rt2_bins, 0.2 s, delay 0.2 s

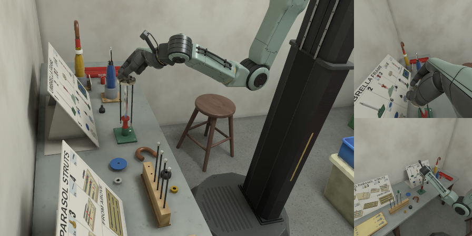R 634 -72 282, 71 -11 -70, -18 -98 -3, 7, tips 19 38 149, 21 74 150, 9 54 79, -13 51 70. Base. Camera 759 895 757, -29 -78 -55, -96 27 12

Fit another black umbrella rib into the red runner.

0 127 160 129 126 127 156 235 128 128 128 128 128 128 128 128 128 128 127 129 128 128 128
